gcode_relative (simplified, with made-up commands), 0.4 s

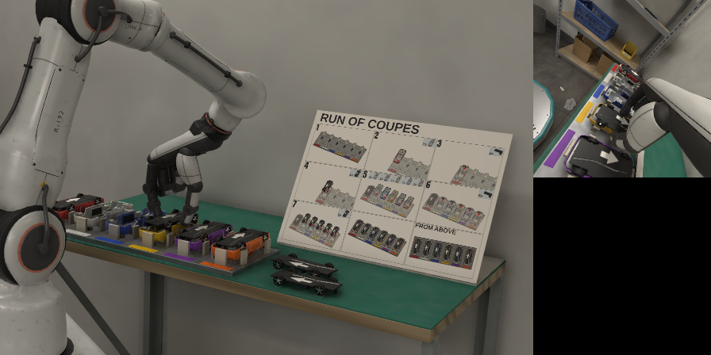R 448 285 52, -1 1 -100, -46 89 1, 29, tips 21 33 177, 21 101 178, 9 64 89, -14 61 80, -31 59 72. Base. Camera -260 -1224 497, 51 83 -21, 86 -51 5

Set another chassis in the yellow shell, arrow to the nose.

G91 G1 X-0.1 Y-0.9 Z6.4 A0.0 B0.0 C0.0 S30.6
M100 (thumb) -0.2 -2.1 0.0
M100 (index) -0.4 1.9 -0.1
